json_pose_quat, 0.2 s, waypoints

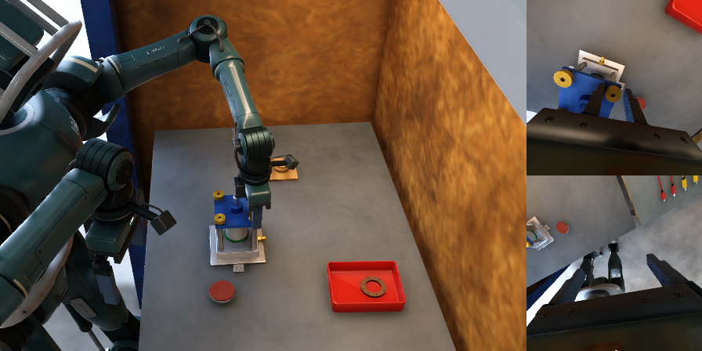R 299 -187 365, 0 0 -100, 0 -100 0, 110. L 437 186 135, 0 0 -100, 36 -93 0, 34. Base. Camera 610 -768 1105, -12 74 -66, 98 17 2
{"right": {"position": [0.299, -0.187, 0.365], "rotation": [0.000, -1.000, 0.000, 0.000], "gripper": 0.110}, "left": {"position": [0.437, 0.186, 0.135], "rotation": [0.001, -0.983, -0.185, 0.002], "gripper": 0.034}, "base": [0.000, 0.000, 0.000]}

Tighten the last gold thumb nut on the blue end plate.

{"right": {"position": [0.299, -0.186, 0.366]}, "left": {"rotation": [0.001, -0.907, -0.421, 0.002]}}
